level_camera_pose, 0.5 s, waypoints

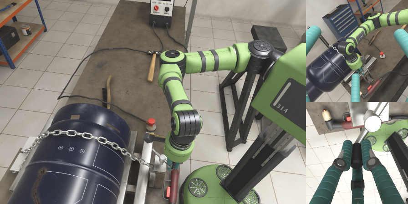R 105 668 328, -3 100 -1, -25 0 97, 16. L 371 263 237, -68 7 73, 72 -8 69, 102. Camera 1765, 5 74 67, 100 -6 0
R526667332497600499475500597016 L593566309432507573572492569102

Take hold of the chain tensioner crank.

R529667344497600497475502597007
